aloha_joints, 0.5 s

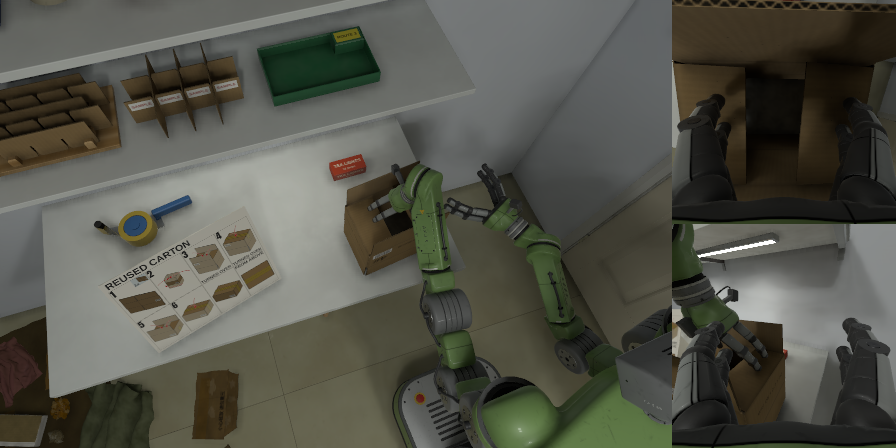R joints -9 -25 51 103 36 -46 83, 602 -52 307, 91 40 4, 40 -91 0, 126, tips 19 -74 146, 18 74 147, -18 74 147, -18 -74 146. L joints -9 25 68 27 45 -131 150, 666 117 205, 30 1 -96, 6 -100 1, 126, tips 19 74 146, 18 -74 147, -18 -74 146, -18 74 147. Torso joints 657. Base. Camera 187 501 1335, 39 -16 -91, -35 -93 1
[-0.161, 0.443, 1.194, 0.479, 0.777, -2.294, 2.610, 1.00, 0.019, 0.074, 0.146, 0.018, -0.074, 0.147, -0.018, -0.074, 0.146, -0.018, 0.074, 0.147, -0.153, -0.437, 0.886, 1.803, 0.632, -0.798, 1.451, 1.00, 0.019, -0.074, 0.146, 0.018, 0.074, 0.147, -0.018, 0.074, 0.147, -0.018, -0.074, 0.146, 0.657, 0.000, 0.000, 0.000]

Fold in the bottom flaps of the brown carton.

[-0.163, 0.442, 1.182, 0.484, 0.761, -2.285, 2.604, 1.00, 0.018, 0.075, 0.147, 0.018, -0.074, 0.147, -0.018, -0.074, 0.147, -0.018, 0.071, 0.148, -0.141, -0.355, 0.840, 1.712, 0.673, -0.747, 1.379, 1.00, 0.018, -0.075, 0.146, 0.018, 0.074, 0.147, -0.018, 0.074, 0.147, -0.018, -0.075, 0.146, 0.656, 0.000, 0.000, 0.000]
